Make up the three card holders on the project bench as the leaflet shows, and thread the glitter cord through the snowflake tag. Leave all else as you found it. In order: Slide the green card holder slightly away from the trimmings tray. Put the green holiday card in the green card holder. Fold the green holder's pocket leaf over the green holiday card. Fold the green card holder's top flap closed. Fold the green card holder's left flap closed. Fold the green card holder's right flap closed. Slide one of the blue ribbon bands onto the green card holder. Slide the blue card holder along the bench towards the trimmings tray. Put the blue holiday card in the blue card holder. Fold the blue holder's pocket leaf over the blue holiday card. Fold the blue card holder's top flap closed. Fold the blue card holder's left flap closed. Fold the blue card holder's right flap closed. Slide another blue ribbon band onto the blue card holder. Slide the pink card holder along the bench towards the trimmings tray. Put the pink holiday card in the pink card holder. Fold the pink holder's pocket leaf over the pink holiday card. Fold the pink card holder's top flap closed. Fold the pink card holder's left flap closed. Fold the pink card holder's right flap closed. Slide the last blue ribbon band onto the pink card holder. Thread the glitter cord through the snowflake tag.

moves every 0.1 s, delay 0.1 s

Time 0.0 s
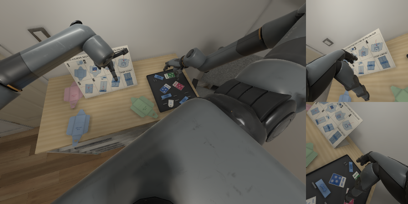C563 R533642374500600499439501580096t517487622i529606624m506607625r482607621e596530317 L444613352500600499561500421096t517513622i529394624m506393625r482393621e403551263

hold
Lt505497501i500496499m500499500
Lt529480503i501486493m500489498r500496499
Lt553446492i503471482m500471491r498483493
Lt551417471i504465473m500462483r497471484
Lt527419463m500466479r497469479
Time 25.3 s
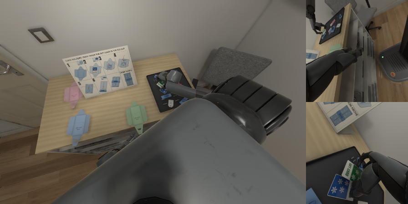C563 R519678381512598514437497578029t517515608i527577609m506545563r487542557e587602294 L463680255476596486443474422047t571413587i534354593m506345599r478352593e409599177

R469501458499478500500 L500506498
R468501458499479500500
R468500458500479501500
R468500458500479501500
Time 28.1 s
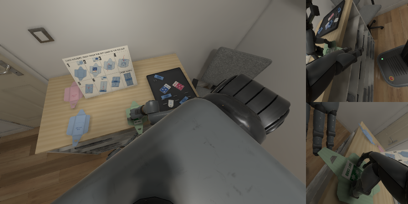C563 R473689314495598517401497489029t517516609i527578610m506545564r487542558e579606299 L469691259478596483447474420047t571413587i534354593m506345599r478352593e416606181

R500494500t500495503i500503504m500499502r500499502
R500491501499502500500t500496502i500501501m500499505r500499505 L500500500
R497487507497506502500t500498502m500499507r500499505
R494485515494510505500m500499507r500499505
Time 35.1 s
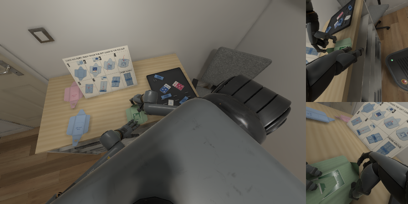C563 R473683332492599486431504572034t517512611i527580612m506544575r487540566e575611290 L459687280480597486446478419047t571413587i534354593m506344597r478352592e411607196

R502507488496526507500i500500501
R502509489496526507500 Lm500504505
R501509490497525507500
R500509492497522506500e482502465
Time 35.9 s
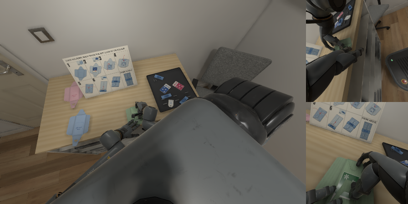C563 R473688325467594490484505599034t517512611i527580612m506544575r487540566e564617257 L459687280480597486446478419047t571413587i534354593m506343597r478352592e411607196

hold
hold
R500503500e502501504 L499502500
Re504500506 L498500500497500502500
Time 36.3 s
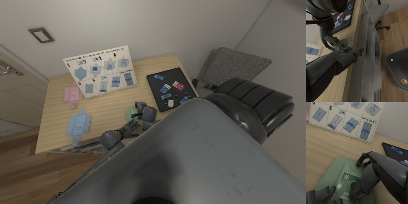C563 R473689325467594490484505599033t517512611i527580612m506544575r487540566e565617258 L459687281480597486446478419047t571413587i534354593m506343597r478352592e411607196

Rt500501500i500501501 L494496502498501502500
R501504500 L488492505501501502500
L476492509505502502500
Ri500502501 L466496511508504501500m500499498
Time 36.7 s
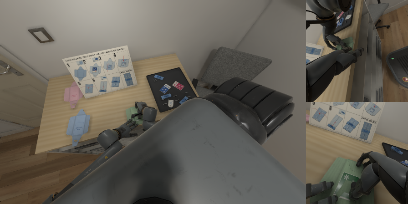C563 R473689324467594490484504599033t517512611i527579612m506544575r487540566e565617259 L455685281478597488445478419046t571413587i534354593m506347602r478352592e409606196

L461501512510505501500m500497496
Ri500502501 L460505511511504501500m500496495
L466512510510504501500
L473516510508503501500
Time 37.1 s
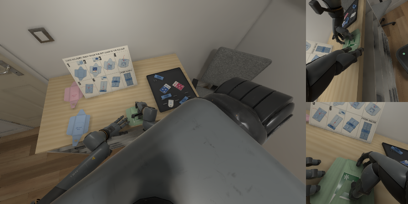C563 R473689325467594490484504599033t517513611i527580612m506544575r487540566e566617259 L439686287476597505440489421047t571413587i534354593m506344598r478352592e403600193

L485515507505502501500
Rt499499500i500502501 L496512503
Ri500503502
hold
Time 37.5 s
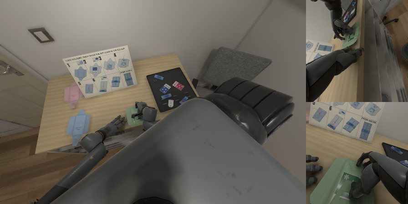C563 R473689325467594490484504599033t517513611i527580612m506544575r487540566e566617259 L433692289476596511438494422048t571413587i534354593m506343597r478352592e403600193

Rt500499501
R500504500
L500501501
L503501501
Rt501500500 L506501501
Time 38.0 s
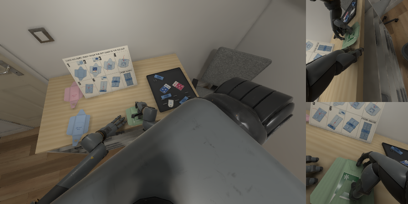C563 R473689325467594490484504599033t517512611i527580612m506544575r487540566e565617259 L433692289476596511438494422048t571413587i534354593m506343597r478352592e404601193

Ri500504501 L509501502
L511500504
L511496506499500501500
L510491508498501502500
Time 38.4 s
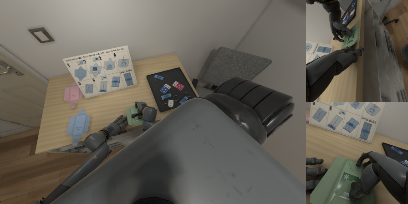C563 R473689325467594490484504599033t517512611i527580612m506544575r487540566e566617259 L438692290476596511438493422047t571413587i534354593m506343597r478352592e406602194

L508487512498502502500i500499499
L508486517497502503500
L507488522497501504500
L506491524497502504500
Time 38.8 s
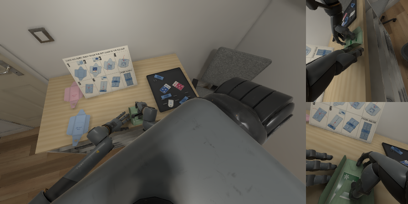C563 R473689325467594490484504599033t517512611i527580612m506544575r487540566e566617259 L441686296472596508437488424047t571413587i534355593m506343597r478352592e405603199

L505495524497502504500i500499498
L504498524497502504500e501500530
L503500523497502504500
L502502522497501504500
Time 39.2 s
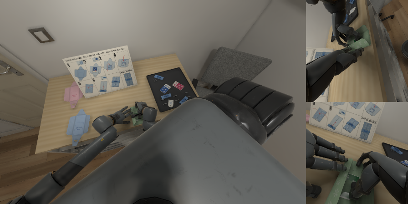C563 R473689325467594490484504599033t517512611i527580612m506544575r487540566e565617259 L443684306466594505435480426048t571413587i534354592m506343597r478352592e405604211

Ri500504502 L501505518498501503500
L501506513498501502500
Rt501499500 L500507507i500500501
L500506504
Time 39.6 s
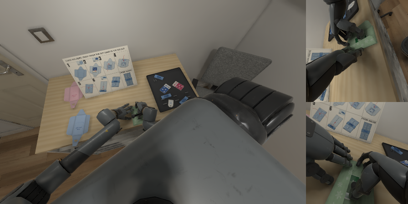C563 R473689325467594490484504599033t517512611i527580612m506544575r487540566e565617259 L443686313462592502435475428048t571413587i534353591m506343597r478352592e408604221

L500504501i500501502
hold
Rt499501500 Li500502503
hold
R500504500 Li500502503
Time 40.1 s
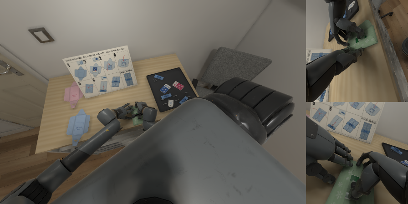C563 R473688325467594491484504599034t518512611i527581613m506544575r487540566e565617259 L444687314463593503435476428048t571413587i534353591m506343597r478352592e409604222

R501500500i500503501
R504494501498499498500
R514488502498497493500 Li500502503
R524485502497496488500i500498499
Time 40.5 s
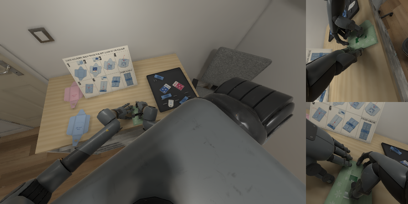C563 R475687325470595489483506598035t517512611i527584614m506544575r487540566e567616259 L444687313463593503435477428048t571413587i534353592m506343597r478352592e409604221

R532489502496495485500i500497499
R534496503496494485500e518494516 Li500503503
R526504504497495487500e512496515
R515510503498497491500
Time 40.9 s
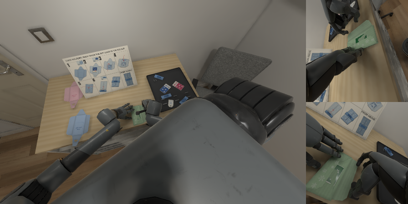C563 R489683325491598483478515596033t517512611i527581613m506544575r487540566e574614264 L444687314463593503435477428048t571413587i534354592m506343597r478352592e409604221

R506511501499499495500
R501509500 Li500503504
R496505499
R494502499 Li500503505
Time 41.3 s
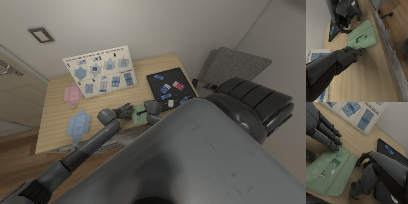C563 R492688325498598482477517596033t517512611i527581613m506544575r487540566e575614267 L444687313463593503435477428048t571413587i534354591m506343597r478352592e409604221

R495500499
R495499499
R495497499
R496495499
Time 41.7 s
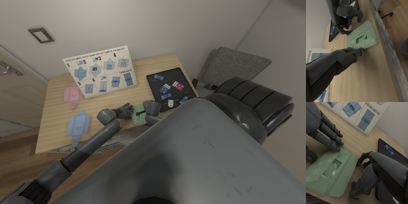C563 R490687325498598482478517596033t517512611i527580612m506544575r487540566e573615267 L444687314463593504435477428047t571413587i534355594m506343597r478352592e408604221

R495493499 Li500502502
R493491498
R490490497 Li500501501
R487491496 Li500499498
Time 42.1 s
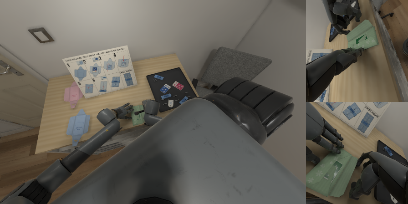C563 R489684325497598482478517596033t517512611i527580612m506544575r487540566e573615266 L444687314464593504435477428047t571413587i533356595m506343597r478352592e408604221

R484495493 Li500498497
R482500489 Li500498497
R485504485 Li500498496
R489505482
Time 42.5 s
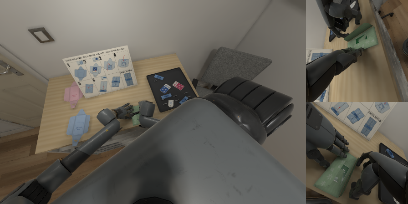C563 R482682321497598482478517596033t517512611i527581612m506544575r487540566e569616266 L444687314464593504435477428047t571413587i534355594m506343597r478352592e409604221

R494508481 Li500499497
R496510483 Li500498496
R499509489i500499499e502499498 Li500498495
R501507494 Li500497494
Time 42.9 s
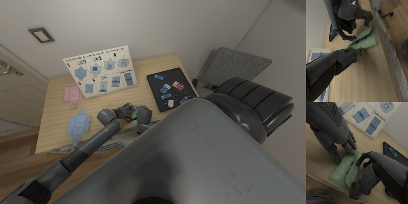C563 R479686313497598482477517596033t517512611i527581612m506544575r487540566e567617262 L444687314463593503435477428048t571413587i534354592m506343597r478352592e409604221

R501504499 Li501497494
Li501497494
Ri500500501
Ri500501501 Li500497494
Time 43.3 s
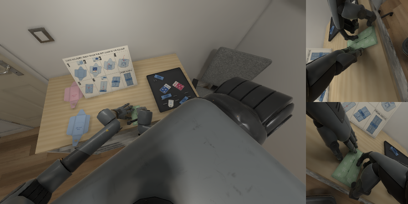C563 R480687312498598482477517596033t517512611i527580611m506544575r487540566e568617262 L444687313463593503435476428049t571413587i534352590m506343597r478352592e409604221

hold
R500501500 Lm500501501
R500502500i500501501 Li500498495
R500503500 L500498500
Ri500502501 L500495499
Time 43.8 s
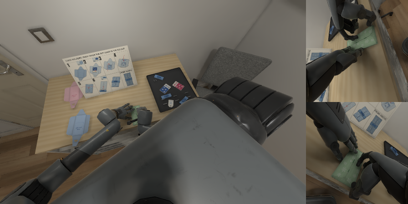C563 R480687312497598482477517596033t517512611i527579612m506544575r487540566e568617262 L444687313463593503435476428049t571413587i534351588m506343596r478352592e409604221

R501503500 L500492500i500500499
L500491501500501500500i500502503
Ri500503501 L499494503500506500500i500503504
L498498505500512501500
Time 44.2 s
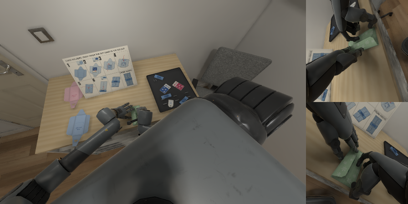C563 R479687312497598482477517596032t517512611i527579612m506544575r487540566e568617262 L444684313462593503435476428048t571413587i534352590m506344597r478352592e408603221

Ri500504501 L498500509499517501500
L498500512499521501500
R500503500i500504502 L499499513499522500500i500497496
L500500511499519500500i500496495
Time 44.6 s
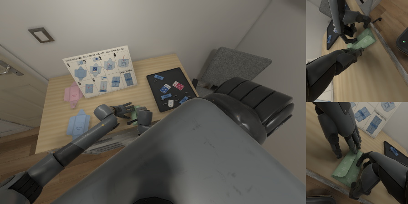C563 R480687312497598482477516596033t517512611i527579612m506544575r487540566e568617262 L443683317463592512419474447046t571413587i533356596m506344597r478352592e404598228

L501501508500513500500
Ri500505502 L501504504500507500500i500499498
L501507502i500501501
Ri500506502 L500509501i500501501
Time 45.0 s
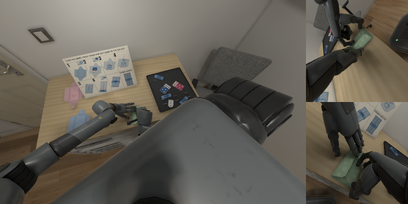C563 R479687312497598483477516596033t517512611i527579612m506544575r487540566e567617262 L443684321466592519410474465048t571413587i534353591m506344597r478352592e402593235

L499506500
L499503500
hold
Li500501502
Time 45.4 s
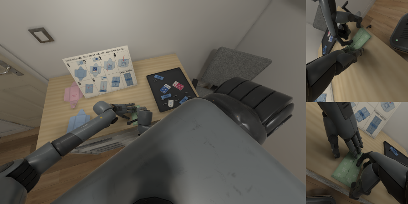C563 R479687312497598483477516596033t517512611i527580612m506544575r487540566e567617262 L443686321466592519410474465048t571413587i534353591m506344597r478352592e403593236

Ri500506502
hold
Li500502502
Ri500507501 Li500502502
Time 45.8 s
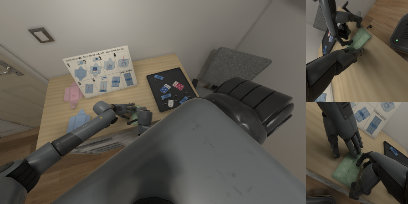C563 R479687312497598483477516596033t517512611i527580612m506544575r487540566e567617262 L443686321467592519410475465048t571413587i534353592m506344597r478352592e403593236

L500503501
hold
R500501501 L499503500i500502503
R501496502 L499504500
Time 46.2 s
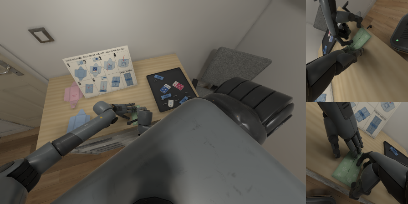C563 R479687312497598483477516596033t517512611i527581612m506544575r487540566e567617262 L443687321467592519410475465048t571413587i534354592m506344597r478352592e403594236

R501489504t500503497i500499498 L499503499
R504481511500502500500t500508497i499488496 L500503497
R508477519501504499500t500511497i498484496 L501503494
R512481530501508499500t500511499i499487498 L502503490i500502504
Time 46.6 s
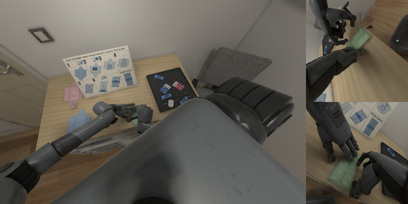C563 R481681315497598483479516596027t517517608i527578610m506544575r487540566e569616262 L444687320468593520410476465048t571413587i534353592m506343597r478352592e403594235

R516487541502512499500t500510499i499490499 L503503487
R518492548503514498500t500506500i499495500e493504515 L502503486
R519495550503514498500t501500500i500499500 L502503486
R520497550503515498500t501499499i500495498m500500499r500500499 L502503487
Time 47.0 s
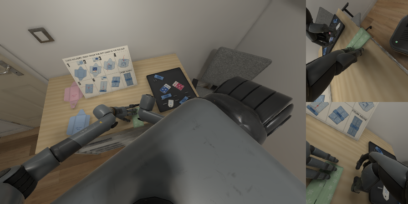C563 R488676334496599486498514599010t517528608i526566609m506544575r487540566e567617266 L445687316468593520410476464048t571413587i534354593m506344597r478352592e402594231

R520498550503515498500t500496500i500498500m500501500r500500501 L502503487i500501502
R519499550503515498500t500502500m500500501 L502504488i500501501
R519499550503515498500t500507498i499494498m500500499r500500499e487502526 L501504491
R519500550503514498500t500501500i500501500m500499500r500500499 Li500502503
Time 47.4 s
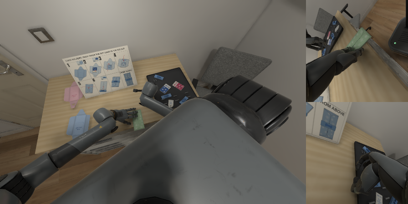C563 R497675356496600491521510597011t518526608i525564609m506544575r487540567e561619274 L446687311468593519410476464048t571413587i534353592m506343597r478352592e401595227

R520500550503514498500t500502499i500497499m500500499 L499503498
R520501550503515498500t499498501i500504502m500500501r500500501 Lm500500501
R519502550503515498500t500500501 Li500503504
R518504550503515498500
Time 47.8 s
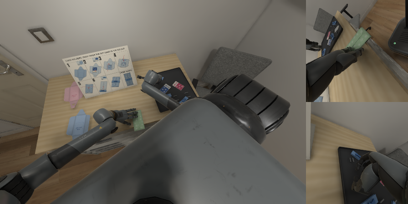C563 R506676379498600495542505591008t517529607i525562608m506544575r487540566e554619287 L446687311468593519410476465048t571413587i534353592m506343596r478352592e401595226

R518505548503514498500i500501500 Li500503504
R515507541503511498500 Li500504504
R512509532503508498500 Lm500501501
R508509520502505499500
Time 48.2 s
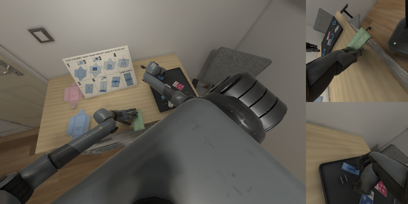C563 R513678398500600499559501581009t518529608i526564609m506544575r487540567e546616301 L446687311468593519410476465048t571413587i534354592m506343597r478352592e401595226

R504507509 Li500504505
R501504502
R500501500
Li499504506
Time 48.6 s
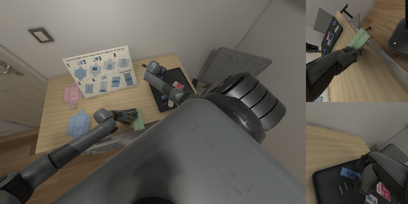C563 R515681402500600500561500579009t518529608i526564609m506544575r487540567e543614306 L446687311468593519410476465048t571413587i534354592m506343597r478352592e401595226

hold
R499501501
R498505504500497500500
R497510506500494500500
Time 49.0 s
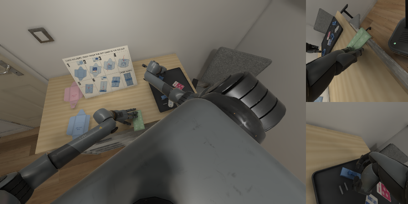C563 R514681403500600500561500580009t518529608i526564609m506544575r487540567e543614306 L446687311468593519410476465048t571413587i534354592m506344597r478352592e401595227

R498512505
R499510503
R499508502
R500506500
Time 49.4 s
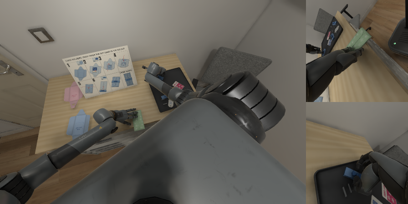C563 R514686405501600500557500582009t518529608i526564609m506544575r487540567e541613308 L446687311468593519409476465048t571413587i534354592m506344597r478352592e401595226

hold
hold
Rt500503500i500497500 Lm500501501
Rt500505500i500495500
hold
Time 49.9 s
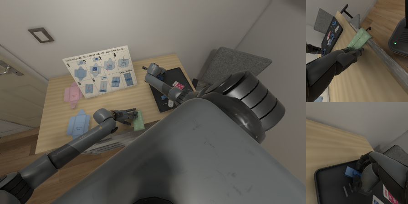C563 R514687405500600500557500582008t518529608i525564609m506544575r487540567e541613308 L446687311468593519409476465048t571413587i534354592m506344597r478352592e401595227

Ri500495500
Rt500502500i500495500 Lm500501502
Ri500495500
Rt500503500i500495500 Li499505505m500502503
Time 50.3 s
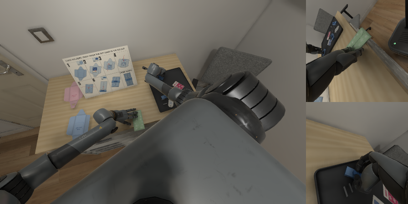C563 R514687405500600500557500582000t518534608i525558609m506544575r487540567e541613308 L446687311468593519409476465048t571413587i534354592m506344597r478352592e401595227

Rt500500499i500499499
Rt500502498i500498498m500500498r500500498
Rt501504497i500496497m500500497r500500497 Lm500501501
Rt501505497
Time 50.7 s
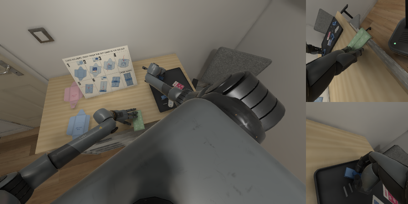C563 R514687405500600500557500582000t517534607i525555609m506544575r487540567e541613308 L447687311468593520409477465047t571413587i534355593m506344598r478352592e400595227

Rt501506498i500494497m500500497r500500497
Rm500500497r500500497
R500499500m500500497 Li500504505
R500497500m500500497r500500497 Li500504506
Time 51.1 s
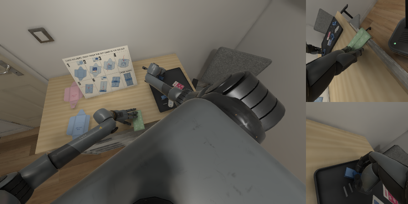C563 R514687405500600500557500582000t517535607i525555608m506544571r487540563e541613308 L447687311468593520409476465047t571413587i534355593m506344598r478352592e401595227

R500493500m500500497
R499490500
R499487501m500500497r500501497e508500500
R500485501e509500500
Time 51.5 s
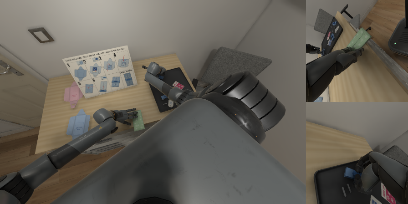C563 R514684405500600500557500582000t517535607i525555609m506544567r487540560e542613307 L447687311468593520409477465047t571413587i534354593m506344598r478352592e401595227

R500486501e505501498
R500490500m500501498r500501499e502501498 Li500504505m500502502
R500495500e502500499
R499499500e501499500
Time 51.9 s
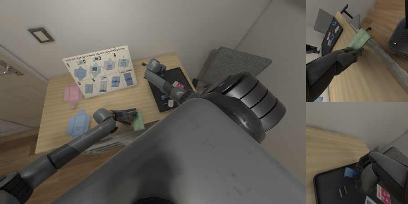C563 R514678405500600500557500582000t517535607i525555609m506544565r487541557e544613307 L446686311468593520409477465047t571413587i534354593m506344598r478352592e400595227

Re500500499 Lm500502502
Li500503504m500502503
R500500499500499500500 Lm500503504
R498500492 Lm500503505
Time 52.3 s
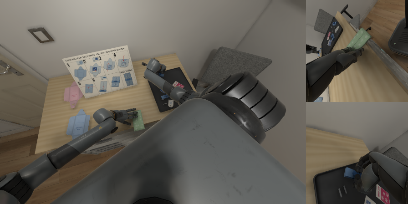C563 R514678405500600500557500582000t517535607i525555609m506545564r487542557e544613307 L447686311468593520409477465047t571413587i534354593m506345598r478352592e400595227

R496501483500498500500 Lm500503504
R494501470501495500500
R492501458501494500500
R491502452501493500500 Li500502503m500501501
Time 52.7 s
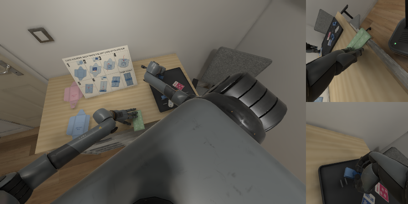C563 R512678397500600501553499585000t517535607i525555609m506545564r487542557e548616300 L447686311469593520409477465046t571413587i534355594m506346601r478352592e400595226

R490502449500492500500 Li500502502
R489502448500493500500 Lm500499499
R489502448501493500500e518501465 Li500501500m500498498
R489502449501492500500 Lm500498497
